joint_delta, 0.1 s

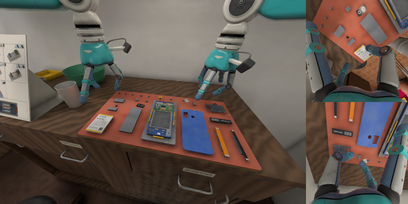R joints 71 29 -66 78 79 -89 3, 498 -104 112, -5 2 -100, 55 83 0, 21, tips 0 -17 123, 96 0 109, 0 17 123, -96 0 109. L joints 60 56 -62 111 -101 90 -25, 418 232 131, -1 0 -100, 1 -100 0, 57, tips 0 35 123, 96 0 108, 0 -35 123, -96 0 109. Torso joints 608. Base. Camera 161 19 291, 78 18 -60, 22 -98 0

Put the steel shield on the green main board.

R519397508309480531586501t500500500i501500500m500500500r499500500 L477570519542520491479501t500500500i501500499m500499500r501500500 B500500500
